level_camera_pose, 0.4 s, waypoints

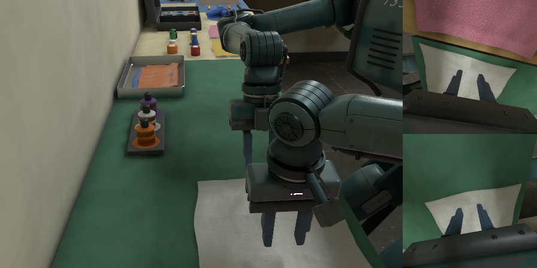R 104 399 669, 1 98 -17, 100 -1 4, 33. L 111 396 467, 0 98 17, -100 1 -5, 35. Base. Camera 449, -1 45 89, 100 1 0
R526600417501598483600499504033 L528599367500598517400501495035 B500500500

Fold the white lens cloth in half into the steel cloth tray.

R528609417 L528609366499598517400500495035
